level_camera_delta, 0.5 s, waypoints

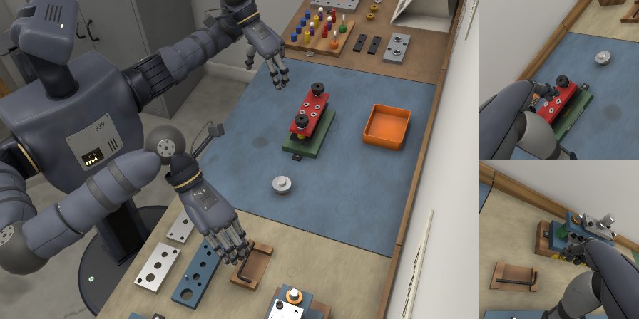R -107 762 487, 0 100 0, 68 0 -73, 96, tips 15 -12 123, 21 106 124, 4 106 125, -13 107 122, -28 104 102. L -8 736 946, 0 100 0, -68 0 73, 96, tips 15 12 123, 24 -105 124, 6 -106 125, -10 -40 71, -22 -39 63. Camera 915, -7 74 66, 100 10 0

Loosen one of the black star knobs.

R500500500 L519520477500505500473t500481501i500519501m500517500r500499495l500500497
